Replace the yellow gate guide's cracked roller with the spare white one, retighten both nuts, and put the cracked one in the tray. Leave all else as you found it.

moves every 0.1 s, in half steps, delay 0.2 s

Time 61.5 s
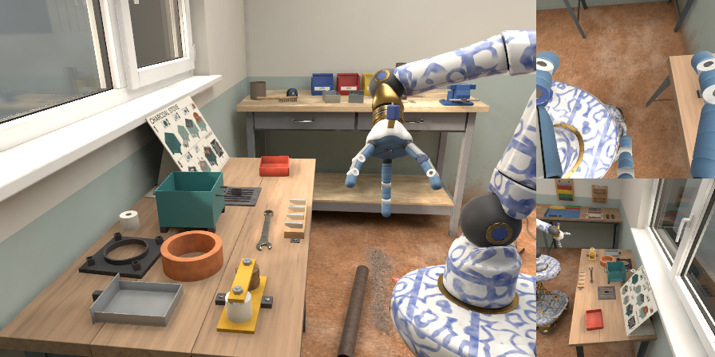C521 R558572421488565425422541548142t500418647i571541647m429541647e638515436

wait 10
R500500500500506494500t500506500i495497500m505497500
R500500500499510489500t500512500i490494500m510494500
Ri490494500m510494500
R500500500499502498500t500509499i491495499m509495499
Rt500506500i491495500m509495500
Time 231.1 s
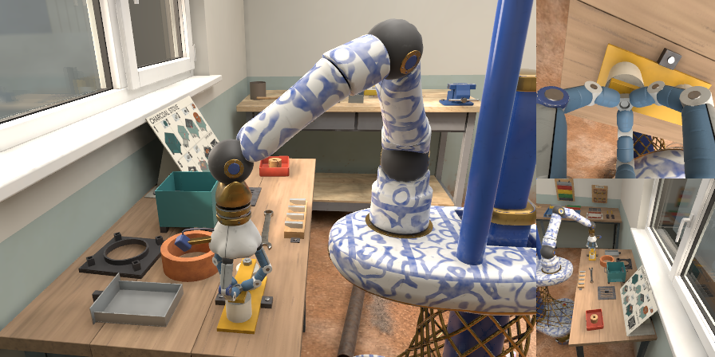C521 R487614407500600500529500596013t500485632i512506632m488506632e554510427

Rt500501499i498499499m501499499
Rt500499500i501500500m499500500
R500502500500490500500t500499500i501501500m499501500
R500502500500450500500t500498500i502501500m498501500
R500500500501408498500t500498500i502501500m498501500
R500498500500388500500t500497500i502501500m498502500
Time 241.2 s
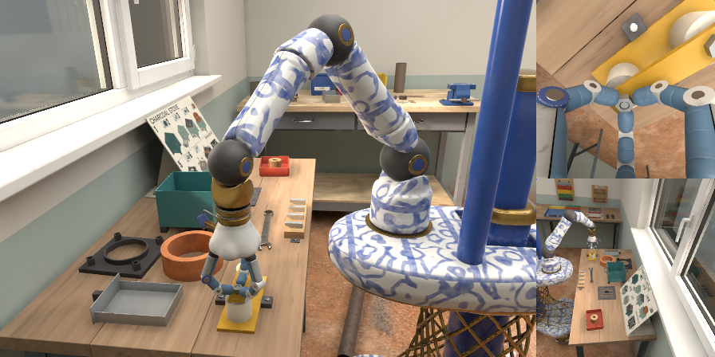C521 R487614407500600501596500528016t500484633i514508633m487508633e532507458

R500500500500584500500t500502498i498499499m502498498
R500500500500608500500t500505498i496499497m505496497
R501500498500612500500t500507497i494498495m508495495
R500500500500612500500i493497494m508494494
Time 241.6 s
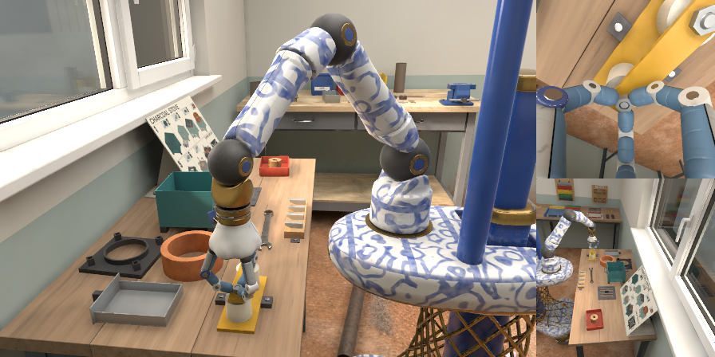C521 R487614407500600501600500492015t500484633i512506633m487508633e533506456

R500498500500612500500i493497495
R500498500500612500500e520496475
R500498500500610500500
R500498500500610500500
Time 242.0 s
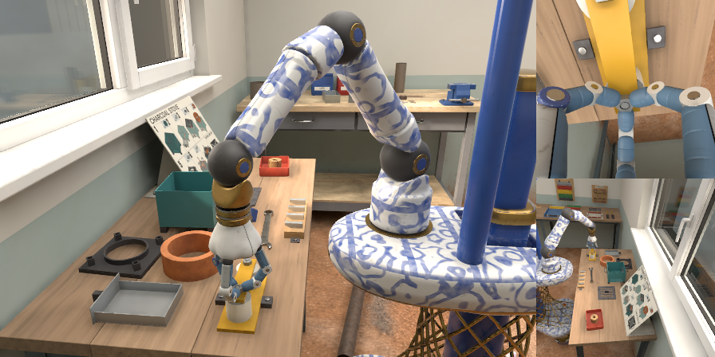C521 R487614407501600500561500421013t500485633i512506632m488508633e537506452

R500498500500612500500
R499498502500612500500
R499498502500612500500
R501498502500610500500
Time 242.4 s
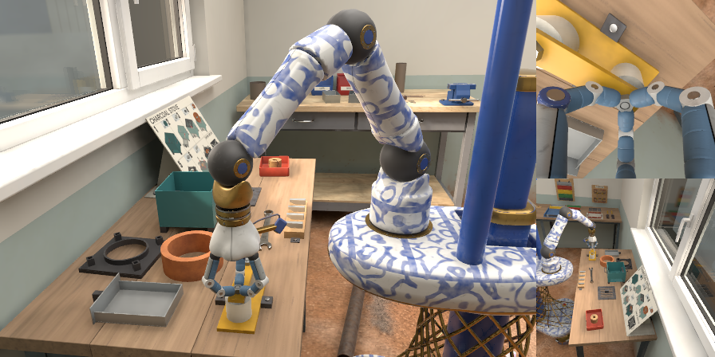C521 R487614407501600500474500404013t500485633i512507632m488508633e541505446

R501498502500612500500
R501498502500612500500
R501498502500610500500e518502474
R501498502500610500500
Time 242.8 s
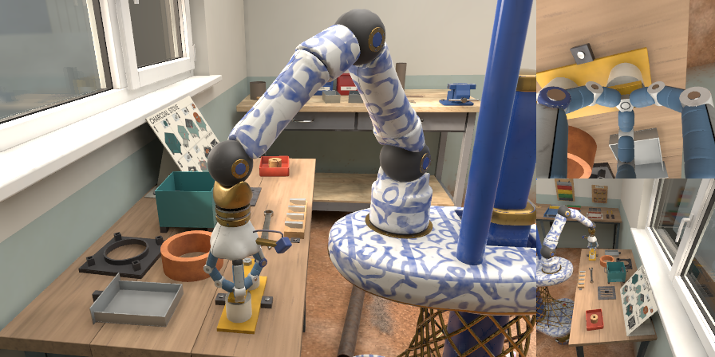C521 R487614407501600500417501445013t500486633i512507632m488508633e543505443

R502498501500612500500
R501500502500612500500
R501500502500612500500
R501498502500612500500
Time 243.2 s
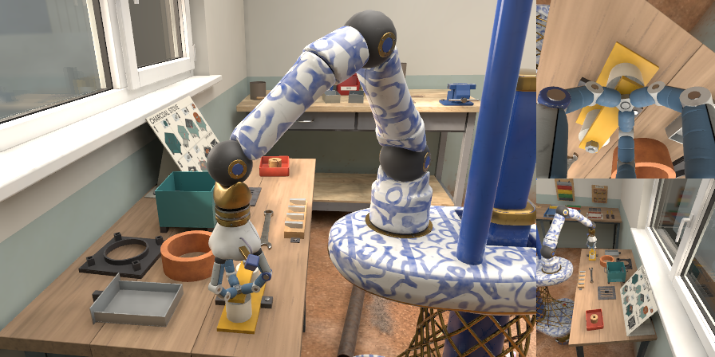C521 R487614407501600500406501533013t500486633i512507632m488508633e547506437

R502498501500610500500
R502498501500610500500
R502498501500612500500e522512469
R502498501500612500500
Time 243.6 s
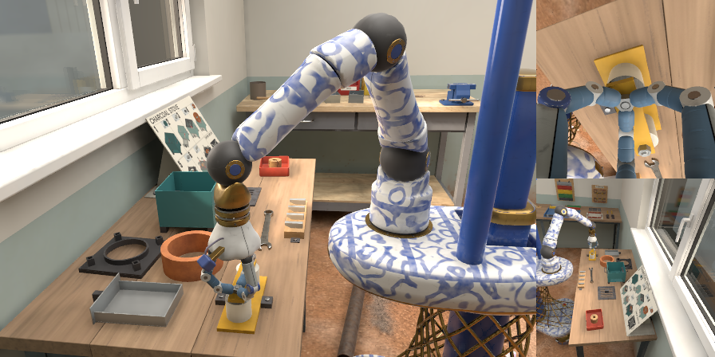C521 R487614407501600500451500587013t500486633i512507632m488508633e550507433

R502498501502604501500
R502498501502566501500
R502498501500524500500
hold
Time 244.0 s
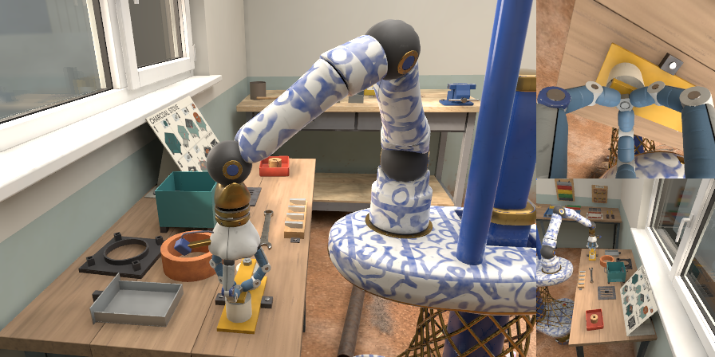C521 R487614407501600500528499596013t500485633i512507632m488508633e554510426

hold
Rt500502499i496498498m503497498
Rt500499500i499500500m501500500
Ri501500500m499500500
R502500501500490500500t500499500i501501500m499501500
R502500501500450500500t500498499i502501499m498501499
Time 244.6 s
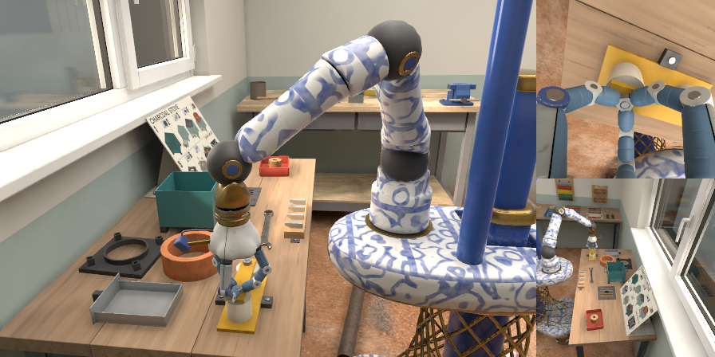C521 R487614407501600500529500596014t500484633i513507633m488508633e554510426

R500500500500408500500t500497499i502502499m497502499
R500498500500388500500t500496500i503502500m497502500
R500498500499382502500t500498500i503502499
R500500500500382500500i502501500
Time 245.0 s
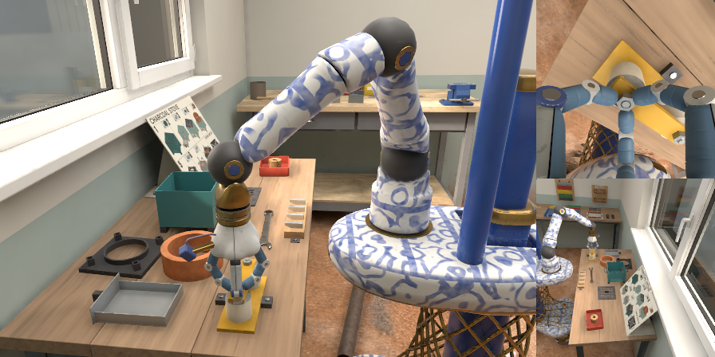C521 R487614407501600500484500599020t500482632i515508632m485509632e552509429

R500500500500382500500m499500500
R498500499500382500500m499500500
R499498502500382500500e485494521
R500498500500382500500
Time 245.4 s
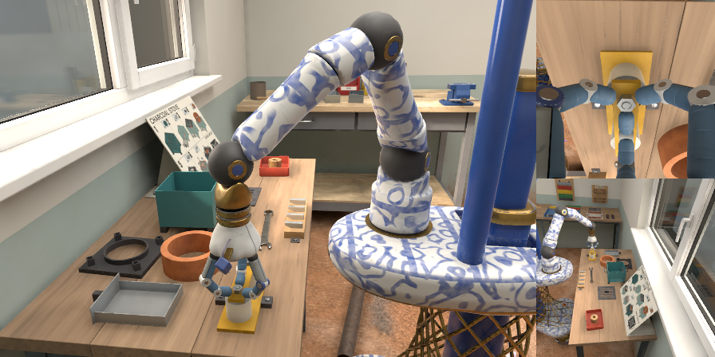C521 R487614407500600500414500551024t500480633i518510632m484510633e549507435

R502500501500382500500
R499500502500382500500
R500500500501382498500
R500500500501382498500
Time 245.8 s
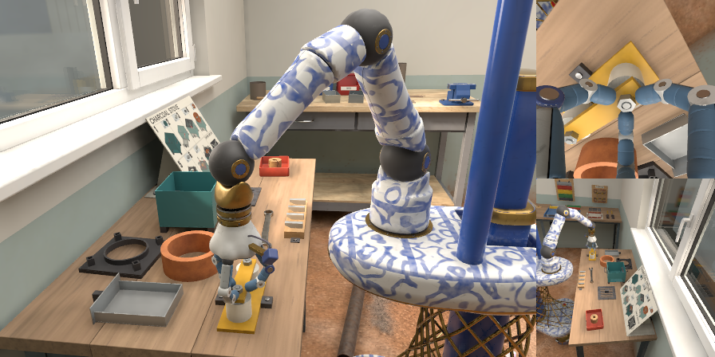C521 R487614407500600500406500467024t500480633i518510632m483510633e545505440

R500500500500382500500
R500498500500382500500
R500498500500382500500e488500517
R500500500500382500500
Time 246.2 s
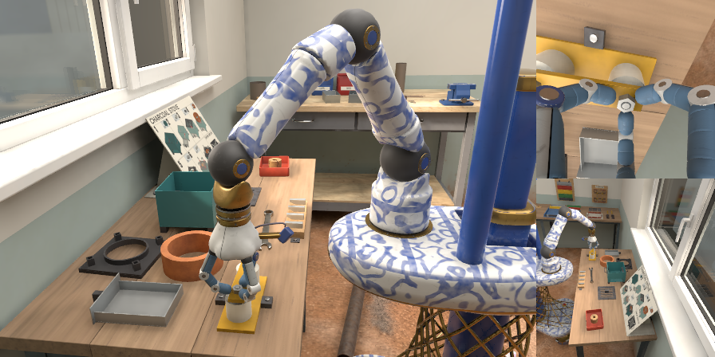C521 R487614407500600500465500406024t500480633i518510632m483510633e541505445

R502500501500382500500
R499500502500382500500
R500500500500382500500
R500500500500382500500
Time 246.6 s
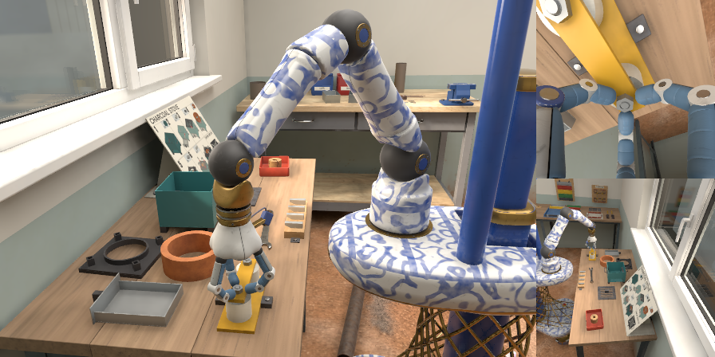C521 R487614407500600500558500419024t500480633i518510632m483510633e537505451

R500500500500382500500
R500500500500382500500
R500500500500390500500
R500500500500432500500e493502508
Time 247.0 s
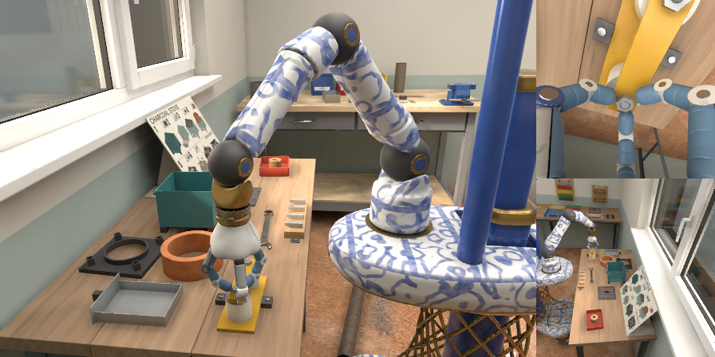C521 R487614407500600500598500482024t500480633i518510632m483510633e534506455

R500498500500474500500
hold
hold
R499500502500494500500t500503500i498499500m503498500
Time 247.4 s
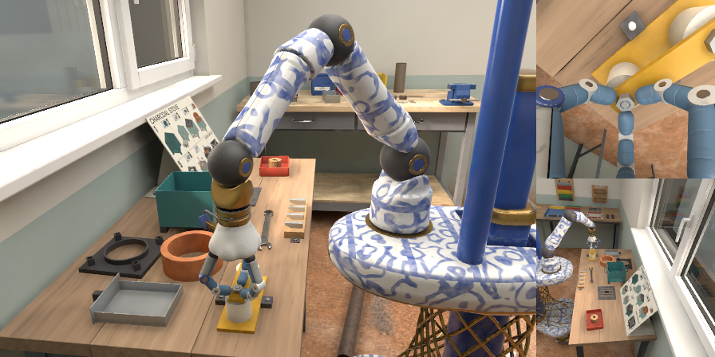C521 R487614407500600501597499524024t500480633i518510632m483510633e532507457

R500500500500486500500t500505500i496498500m504497500
R500500500500482500500i496498500m504497500
Rt500504500i496498500m505497500
R502500501500534500500t500499500i496498500m505497500
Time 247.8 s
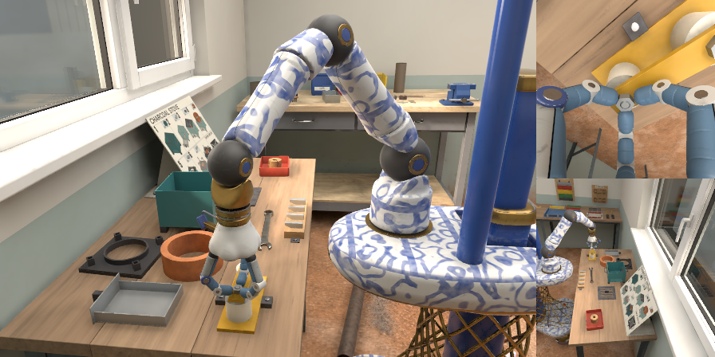C521 R487614407500600501595499532017t500484633i515508632m486508633e532507458

R501500502500584500500i496498500m500500499
R499500502500608500500t500501499i498499499m503498498
R499500502500612500500t500505497i496498496m505497495
R500500500500612500500t500507496i494497495m509494494
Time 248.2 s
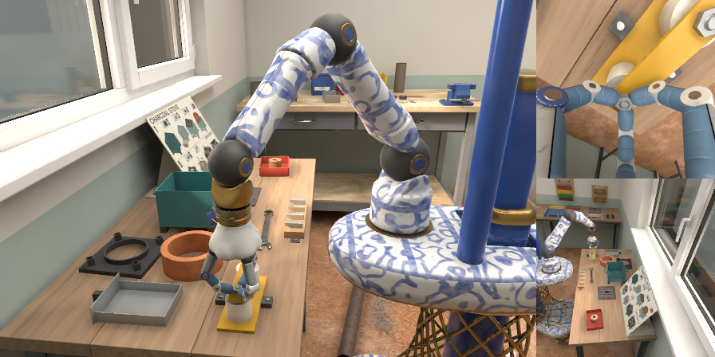C521 R487614407500600500600500495015t500483633i513507633m487508634e533506456

R500500500500612500500m508494494
R500498500500612500500t500505497
R500498500500612500500
R499498502500612500500m507494495
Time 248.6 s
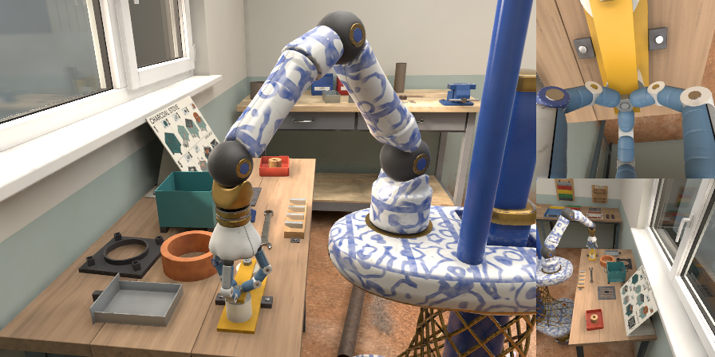C521 R487614407500600500564500423013t500485632i512507632m488508633e536506452

R499498502500612500500e520498475
R499498502500614500500
R501498502500612500500
R501498502500612500500
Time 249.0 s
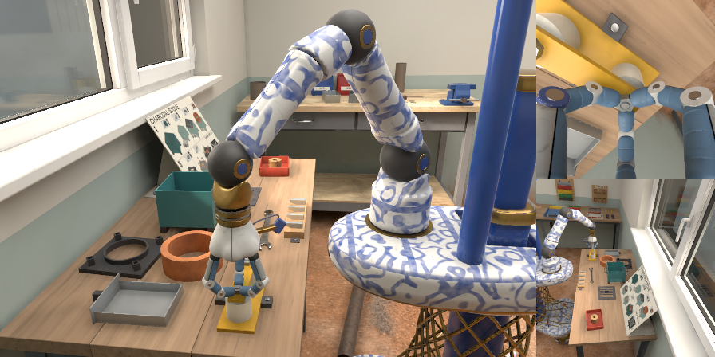C521 R487614407500600500486500401013t500485632i512507632m488508633e540505447

R501498502500612500500
R501498502500612500500
R501498502500612500500
R502498501500612500500
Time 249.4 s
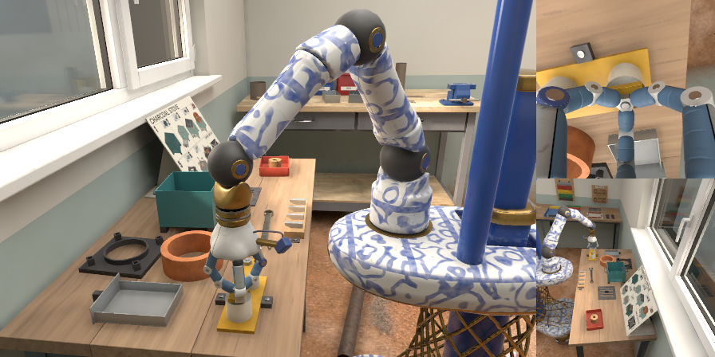C521 R487614407500600500418500443013t500485632i513507632m488508633e543505443

R502498501500612500500
R502498501500612500500e521506473
R502498501500612500500t500504498m506493495
R502498501500612500500
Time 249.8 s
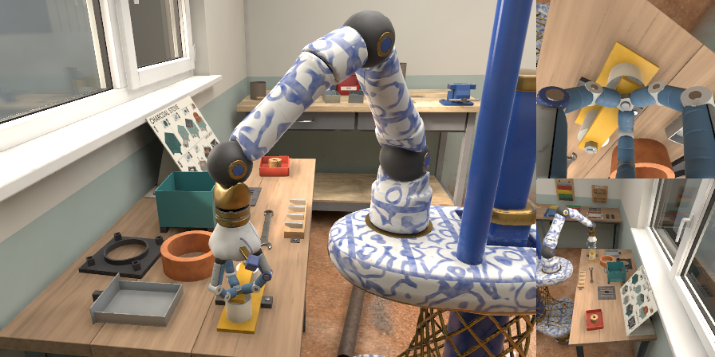C521 R487614407501600500403501523013t500485632i513507632m488508633e546506438

R502498501500612500500
R502498501500612500500
R502498501500612500500
R502498501500612500500
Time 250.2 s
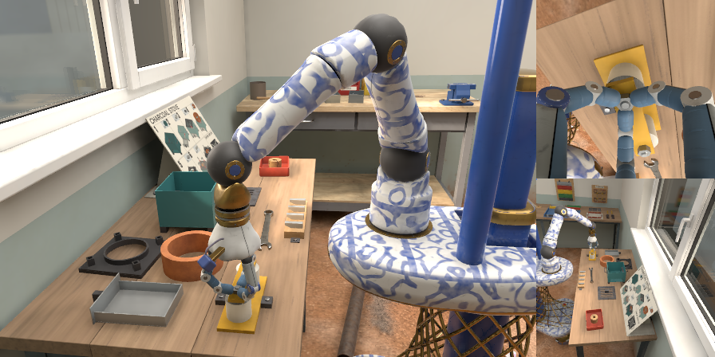C521 R487614407501600500450500587013t500485632i513507632m488507633e550508433

R502498501502604501500
R502498501502566501500
hold
R500498500499504502500t500504498m505495496
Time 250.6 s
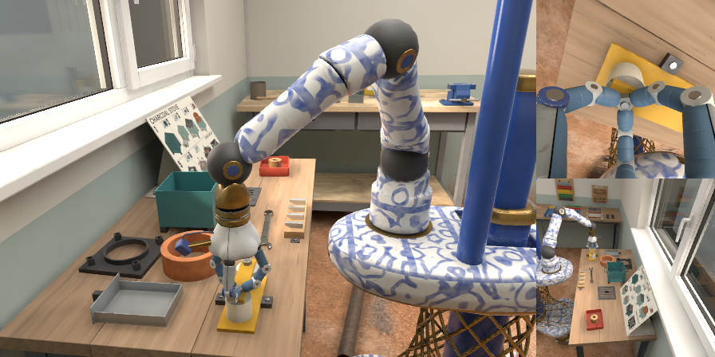C521 R487615407501600500525499597013t500485632i513507632m488506633e553510428

Rm506494495
R500498500500500500500t500503498i496499497m504495496
hold
hold
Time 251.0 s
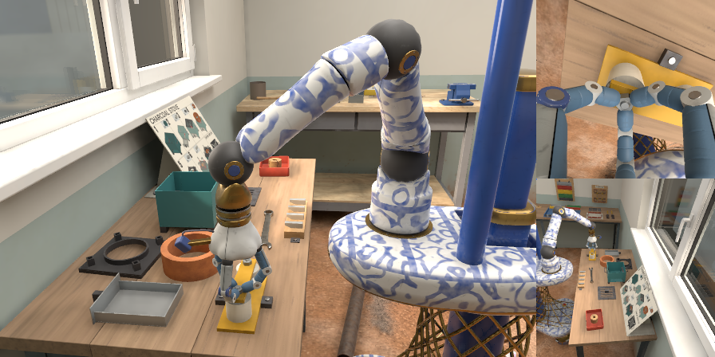C521 R487615407500600500529500596013t500485633i513507632m488506633e554510427

Ri497499498m504496497
Rt500501499i499499499m501499499
R502498501t500499500i501500500m499500500
R502498501500490500500t500498500m499501500
R502498501500450500500t500498500i502501500m498501500e496496505
R500500500500408500500t500497500i502501500m498501500
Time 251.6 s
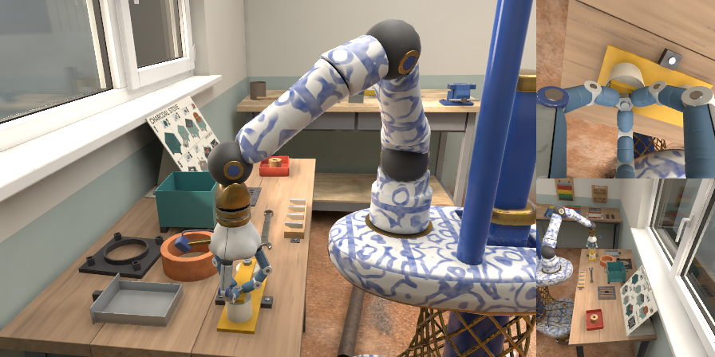C521 R487614407500600500527500596016t500483633i514507632m487507633e554510427

R500500500500386500500t500497500i503502500m497502500
R500500500500382500500t500498500
R500498500500382500500
R500498500500382500500m498501500
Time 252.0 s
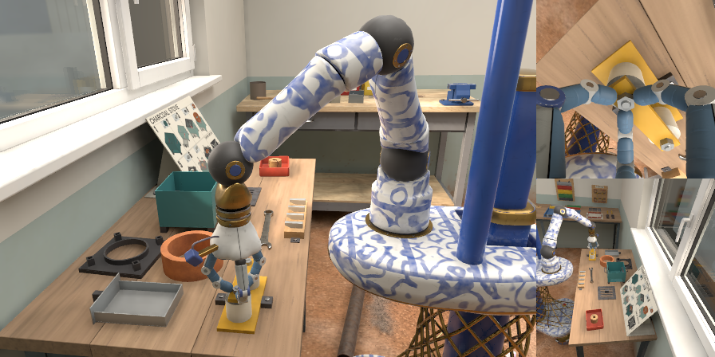C521 R487614407500600500463500593021t500480633i516509632m484508633e552508430

R499500502500382500500m499501500
R499500502500382500500
R500500500500382500500
R500498500500382500500
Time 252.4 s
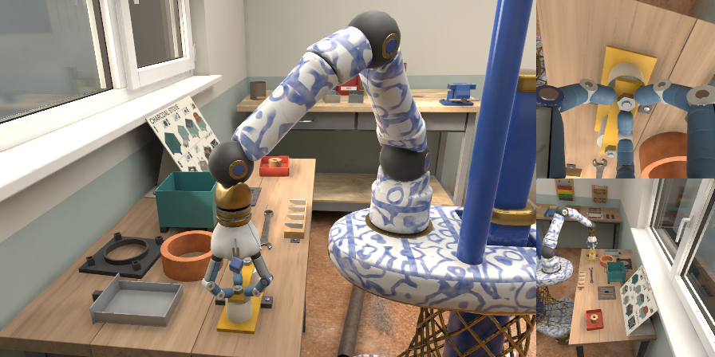C521 R487614407500600500405500531024t500480633i517510632m483510633e548506436

R500498500500382500500e486498519
R500500500501382498500
R500500500501382498500
R499500502500382500500
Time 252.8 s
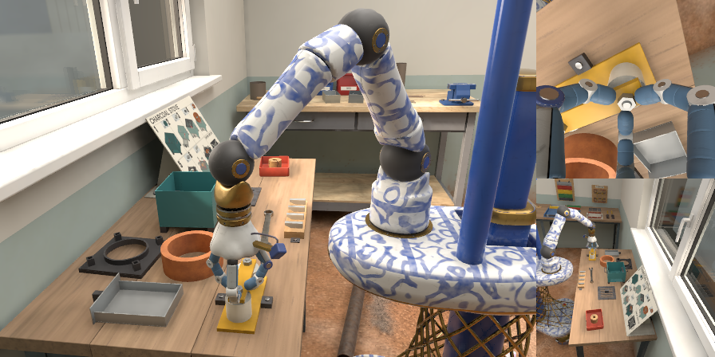C521 R487614407500600500415500447024t500480633i517510632m483510633e544505441

R500500500500382500500
R500500500500382500500
R500500500500382500500
R500500500500382500500
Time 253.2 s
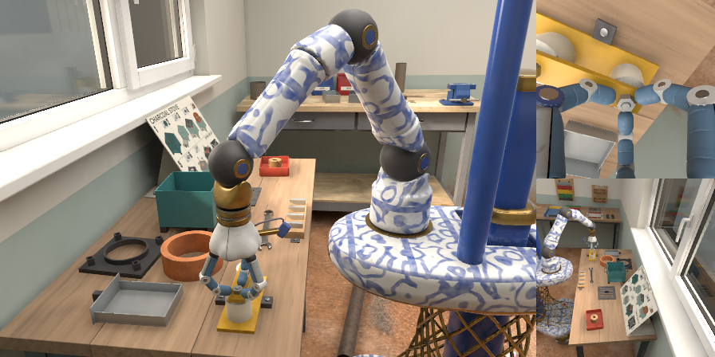C521 R487614407500600500497500400024t500480633i517510632m483510633e540505448

R500500500500382500500e487502517
R500500500500382500500
R502498501500382500500
R500498500500384500500
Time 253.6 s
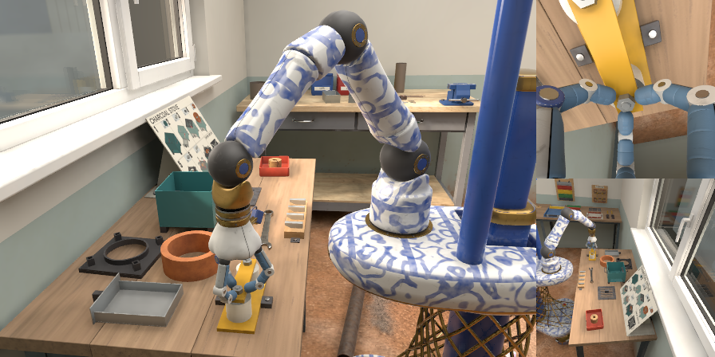C521 R487614407500600500575500433024t500480633i517510632m483510633e536506452

R500500500500384500500
R500500500500390500500
R502500501500430500500
R500500500500474500500
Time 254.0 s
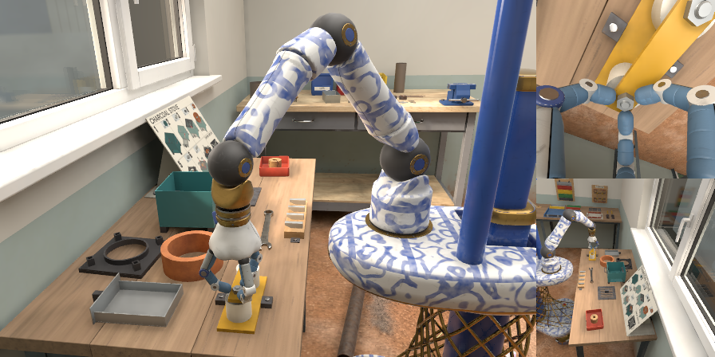C521 R487614407500600500600500502024t500480633i517510632m483510633e533506456

R500500500
hold
R500498500500500500500t500503500i498499500m503498500
R500498500500494500500t500505500i496498500m505497500
R500500500500488500500t500505500i496498500
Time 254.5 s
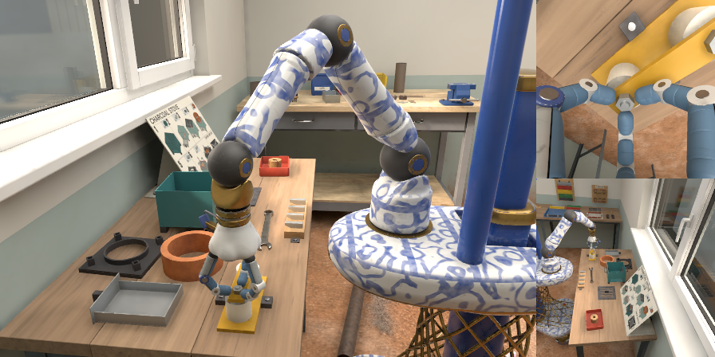C521 R487614407500600501597499523024t500480633i517510632m483510633e532507458

R500500500500486500500t500504500i496498500m505497499
R500500500500494500500t500499500i496498500m505497499
R499500502500540500500t500500499i499500499m502499499
R499500502500590500500t500502498i497498497m504498497
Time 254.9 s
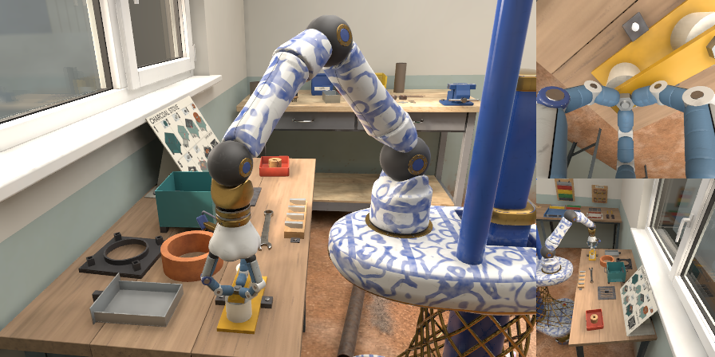C521 R487614407500600501595499530015t500484633i514508633m487507633e532507458

R500500500500612500500t500505497i495497496m506496495
R500500500500616500500t500506497i493496495m507495494e523494472
R500498500500618500500
R500498500500618500500i494497496
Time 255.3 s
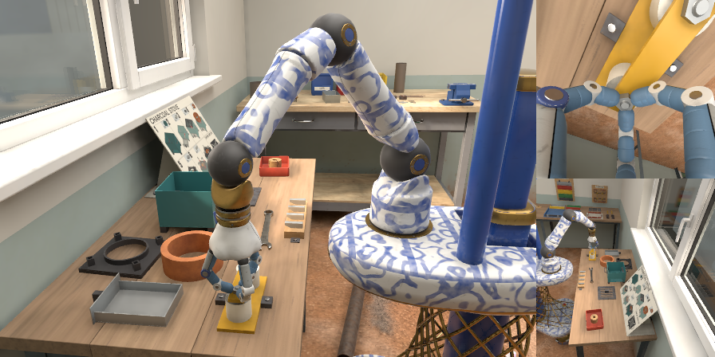C521 R487614407501600500598500479014t500484632i513507632m488508633e534506455

R499498502500618500500m507495495
R499498502500618500500
R500498500500618500500
R499498502500616500500
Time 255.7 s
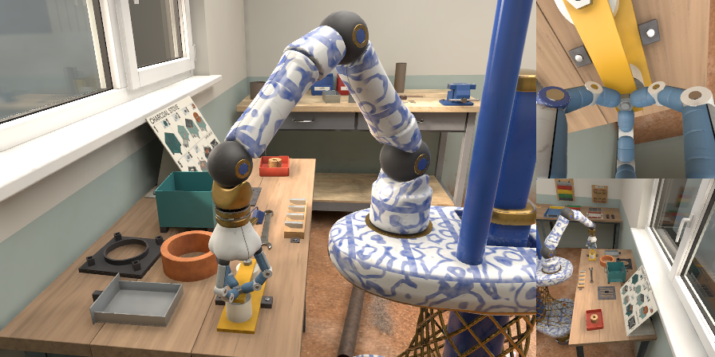C521 R487615407501600500547500412013t500485632i512507632m488508633e538506450

R501498502500616500500
R501498502500618500500
R502498501500618500500
R502498501500616500500e521502473
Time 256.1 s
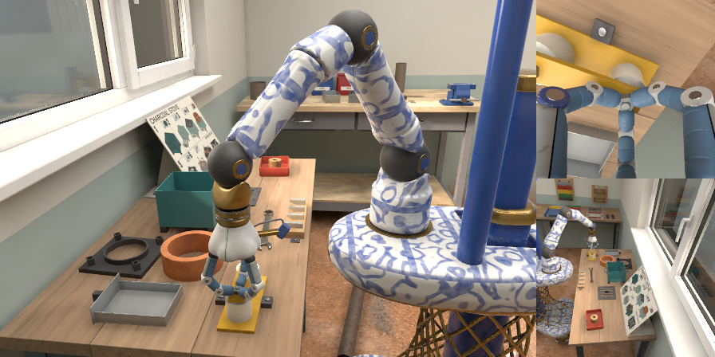C521 R487615407501600500463500407013t500486632i513507632m488508633e541505446

R502498501500618500500
R501498502500618500500t500503498m506493495
R501498502500618500500
R502498501500618500500
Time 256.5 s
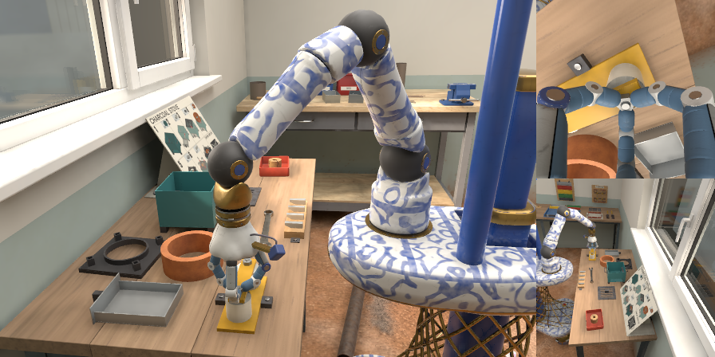C521 R487615407501600500402501479013t500486632i513507632m488508633e546506439

R502498501500616500500
R502498501500608500500
R502498501500570500500
hold
